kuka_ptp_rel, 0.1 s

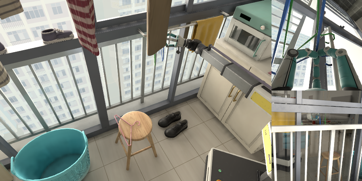R joints 44 187 187 102 -61 -92, 870 -489 1069, 94 29 19, -16 -12 98, 1, tips 0 -5 129, 9 5 134, -9 4 134. Torso joints 543. Camera 641 720 1768, 24 -65 -72, -94 -35 0

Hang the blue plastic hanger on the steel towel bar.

GRIP(0.1)
SET_thumb({thumb_x 0.0, thumb_y -8.2, thumb_z 3.7})
SET_index({index_x 9.0, index_y 5.2, index_z 6.4})
SET_middle({middle_x -9.4, middle_y 5.2, middle_z 6.4})
